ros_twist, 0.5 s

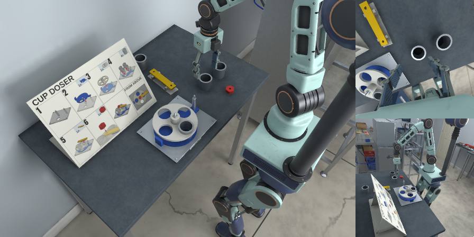R 412 -50 133, -2 1 -100, -20 -98 -1, 83. Base. Camera -51 682 959, 38 -45 -81, -77 -64 0

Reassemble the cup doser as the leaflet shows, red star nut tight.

twist: {linear: {x: 0.015, y: -0.041, z: -0.067}, angular: {x: -0.02, y: -0.04, z: -0.01}}
gripper: {position: 0.083}
cmd_vel: {linear: {x: 0.000, y: 0.000}, angular: {z: 0.000}}
